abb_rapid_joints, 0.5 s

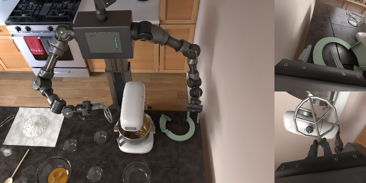R joints 43 32 -58 93 -39 40 12, 461 -10 350, -20 98 5, -87 -16 -47, 18. L joints -17 60 -33 71 19 18 -116, 398 598 65, 86 -12 -50, -13 -99 2, 58. Torso joints 929. Base. Camera 1289 331 1547, -61 -8 -78, -5 100 -6
T_ROB_R: MoveAbsJ [43.1,31.8,-58.1,92.5,-39.5,39.5,11.9], vmax, fine, tool0;
T_ROB_R: g_MoveTo 18.0;
T_ROB_L: MoveAbsJ [-17.0,59.7,-33.0,70.9,19.2,17.8,-116.3], vmax, fine, tool0;
T_ROB_L: g_MoveTo 58.0;
Set_torso [929.5];
Set_base [0.0,0.0,0.0];

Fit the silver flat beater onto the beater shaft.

T_ROB_R: MoveAbsJ [34.2,23.7,-47.2,86.9,-34.5,38.0,33.7], vmax, fine, tool0;
T_ROB_R: g_MoveTo 0.2;
